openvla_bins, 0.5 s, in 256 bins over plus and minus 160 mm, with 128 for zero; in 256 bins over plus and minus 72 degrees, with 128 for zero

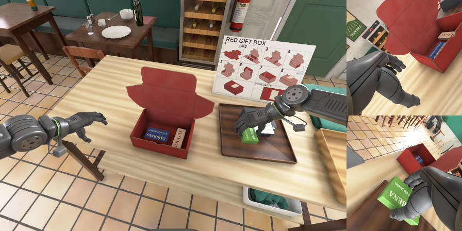R 282 69 617, 0 64 77, -100 -1 0, 50, tips 13 5 105, 18 67 105, 4 67 105, -10 67 102, -23 67 92. L -272 55 573, 13 46 88, -55 77 -32, 66, tips 13 0 104, 17 -78 105, 4 -79 105, -10 -79 102, -23 -80 90. Base. Head 0 50. Camera 1418, 0 -64 -77

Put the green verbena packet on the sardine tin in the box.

79 127 107 128 136 138 110 127 128 128 128 128 128 128 128 128 128 128 128 128 128 128 128 128 128 128 128 128 209 128 128 128 128 128 128 128 128 128 128 128 128 128 128 128 128 128 128 128 128
